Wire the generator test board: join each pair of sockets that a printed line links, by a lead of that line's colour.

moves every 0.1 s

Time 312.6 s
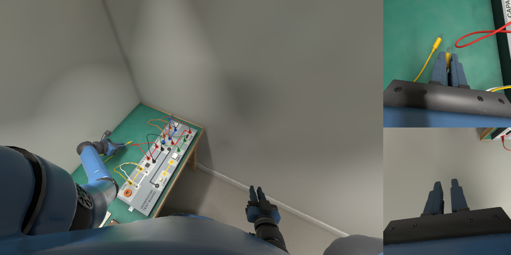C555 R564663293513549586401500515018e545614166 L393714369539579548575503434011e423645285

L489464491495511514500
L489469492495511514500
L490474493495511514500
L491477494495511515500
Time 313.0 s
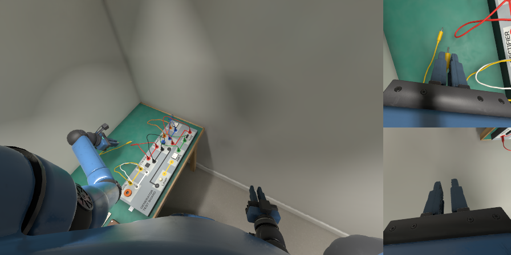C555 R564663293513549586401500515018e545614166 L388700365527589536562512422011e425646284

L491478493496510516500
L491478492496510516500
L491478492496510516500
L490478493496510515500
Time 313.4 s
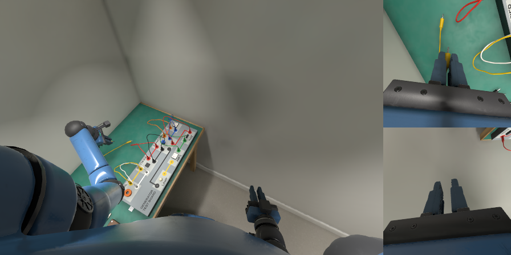C555 R564663293513549586401500515018e545614166 L384690362509596527545520413011e428647284

L490478492496510515500
L490477492496510516500
L490477491496510516500
L490476491496510516500
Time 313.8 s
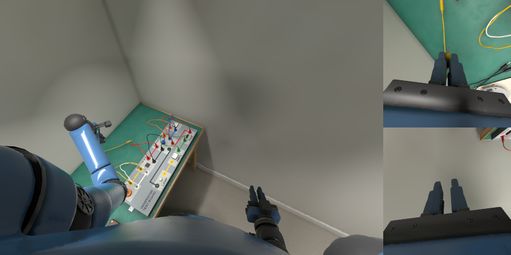C555 R564663293513549586401500515018e545614166 L380681359492597522528523407011e430648284

L490475491497510516500
L490474491497510515500
L489473490496509515500
L489473489496509516500
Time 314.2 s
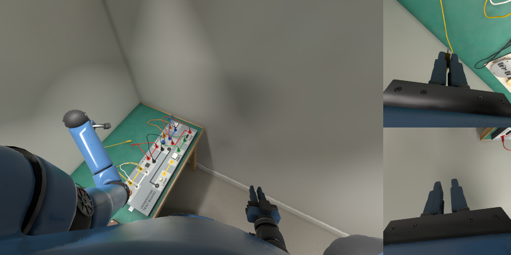C555 R564663293513549586401500515018e545614166 L375668354470593520506522403011e432649283

L489472489496509516500
L488471488496510516500
L488469487496510516500
L488467485496509516500
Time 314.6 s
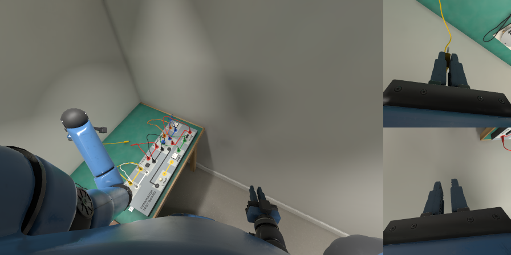C555 R564663293513549586401500515018e545614166 L370656348451585520486515402011e435650280

L492466484496509516500
L508470485496509516500
L526478487496509515500
L539494495496508513500
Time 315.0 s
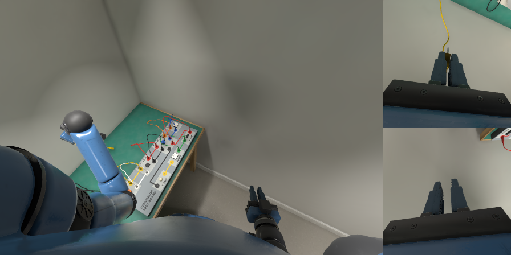C555 R564663293513549586401500515018e546614166 L374643342435572523470504405011e441652274

L547509503497507509500
L551516506498504504500
L551519505
L550521503
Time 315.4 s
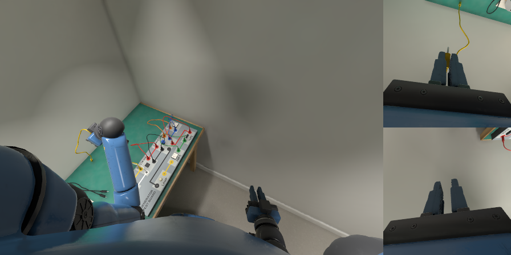C555 R564663293513549586401500515018e545614166 L395648344430567525464498407011e448654264

L549524502500501499500
L547527498
L546529494499501499500
L544531492
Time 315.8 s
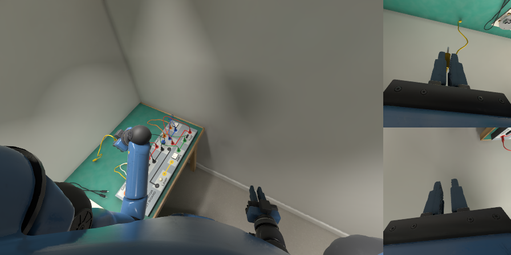C555 R564663293513549586401500515018e545614166 L416659343431567526462497407011e450654256

L542534490
L541536488
L540537487499501499500
L539537487499502498500
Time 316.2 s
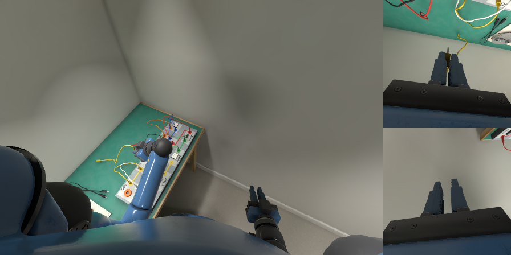C555 R564663293513549586401500515018e545614166 L434674338431567527461497408011e447654250

L539537486500501498500
L539537485500501499500
L537538486500502499500
L533541487500502498500
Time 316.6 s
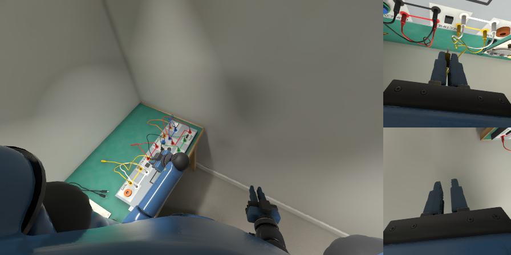C555 R564663293513549586401500515018e545614166 L451690332432567529458498409011e444654250

L529542488501501498500
L523539489501501499500
L517534490501502499500
L509527494
